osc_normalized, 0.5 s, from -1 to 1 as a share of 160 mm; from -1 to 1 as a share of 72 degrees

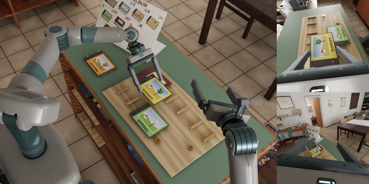R 643 -139 408, 52 80 -29, 76 -59 -28, 128. L 668 197 89, -3 -66 -75, -100 4 0, 119. Camera 43 -453 1159, 40 47 -78, 79 -62 3

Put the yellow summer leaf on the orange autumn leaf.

[-0.001, 0.004, 0.002, 0.000, 0.000, 0.000, -1.00, -0.160, 0.713, -0.006, 0.000, 0.000, 0.000, -0.70]
